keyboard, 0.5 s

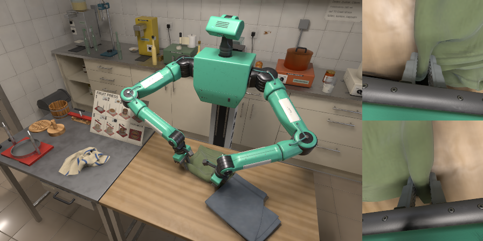R 33 964 899, 30 95 -5, -60 15 -79, 22. L 180 964 780, -12 95 28, 61 -15 77, 18. Camera 985, 0 58 82, 100 0 0

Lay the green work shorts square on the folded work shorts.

R> d1 w2 x13 L> d1 r1 w2 x7
